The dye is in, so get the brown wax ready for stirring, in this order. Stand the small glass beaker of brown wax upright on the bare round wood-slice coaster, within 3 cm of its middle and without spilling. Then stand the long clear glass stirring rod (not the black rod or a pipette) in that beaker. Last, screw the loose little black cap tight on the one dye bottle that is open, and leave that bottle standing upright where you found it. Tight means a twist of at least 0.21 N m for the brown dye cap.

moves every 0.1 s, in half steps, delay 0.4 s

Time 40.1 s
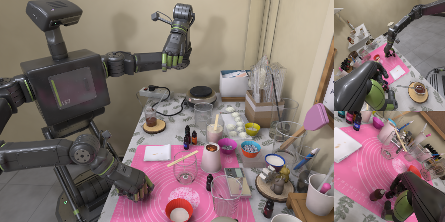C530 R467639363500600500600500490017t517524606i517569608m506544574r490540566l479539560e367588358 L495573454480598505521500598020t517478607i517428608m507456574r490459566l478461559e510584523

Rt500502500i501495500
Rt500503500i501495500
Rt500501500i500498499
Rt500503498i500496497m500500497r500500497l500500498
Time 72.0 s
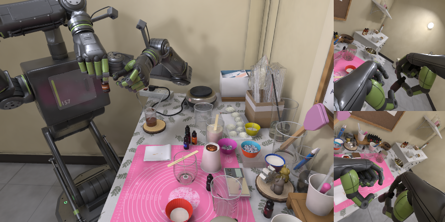C530 R450559399500600500547500412006t518532607i518560608m507545563r490543556l478542551e370522385 L456563401414534463460500592018t517476606i517430607m506456573r490460565l479461559e511596497

Li500499500
hold
hold
Rt500505498i502491495 L499498503t501495500i501505500
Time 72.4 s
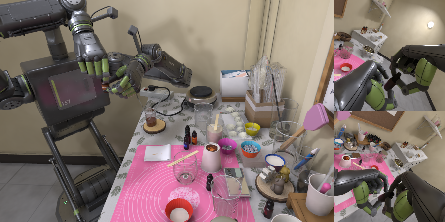C530 R450559399500600500547500412006t518532607i518560608m507545563r490543556l478542551e370522385 L450566398414534463460500592018t517476606i517430607m506456574r490460566l479461559e510597493

Rt500506498
Rt500506497 L499498503i501505500
Ri502490494 Li500505500
Lt500499500i500505500
Lt500498500i500505500
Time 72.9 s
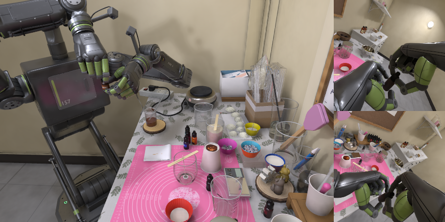C530 R450559399500600500547500412006t518532607i518560608m507545563r490543556l478542551e370522385 L449566398414534463460500592017t517475607i517430608m506456574r490460566l479461559e510597492

Lt500497500i500501500
Lt500495497i501505497m500500499r500500499l500500499
Lt501489494i502511493m500500497r500500497l501500497
Lt502484491i504516490
